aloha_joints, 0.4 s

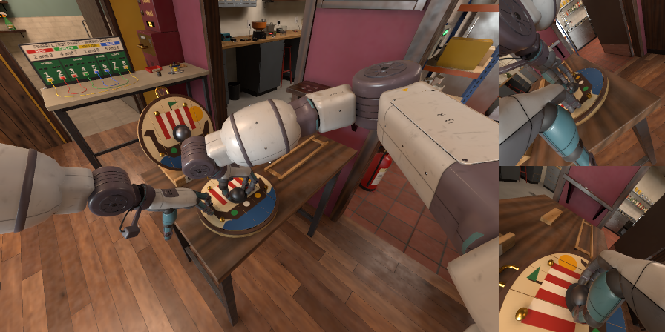R joints 121 35 -111 111 70 -106 156, 660 -171 865, 0 -1 -100, 18 -98 1, 47, tips 20 25 153, 31 91 155, 6 94 154. L joints -42 144 46 117 86 -15 4, 604 9 860, 3 -4 -100, -27 96 -5, 119, tips 21 14 152, 30 -130 154, 6 -131 154. Torso joints 423. Base. Head -23 41. Camera 218 -32 1384, 70 -29 -65, -39 -92 0
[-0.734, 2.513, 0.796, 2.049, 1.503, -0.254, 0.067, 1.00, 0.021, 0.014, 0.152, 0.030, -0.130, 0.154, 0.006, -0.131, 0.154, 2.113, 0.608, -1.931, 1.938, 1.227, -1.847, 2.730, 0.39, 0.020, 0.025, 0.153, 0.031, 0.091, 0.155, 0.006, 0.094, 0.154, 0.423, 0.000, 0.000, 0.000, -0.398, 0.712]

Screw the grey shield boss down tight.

[-0.730, 2.535, 0.791, 2.039, 1.532, -0.285, 0.057, 1.00, 0.021, 0.014, 0.152, 0.030, -0.130, 0.154, 0.006, -0.125, 0.156, 2.151, 0.573, -1.972, 1.878, 1.362, -1.839, 2.873, 0.27, 0.022, 0.041, 0.150, 0.029, 0.080, 0.152, 0.006, 0.090, 0.153, 0.421, 0.000, 0.000, 0.000, -0.397, 0.711]
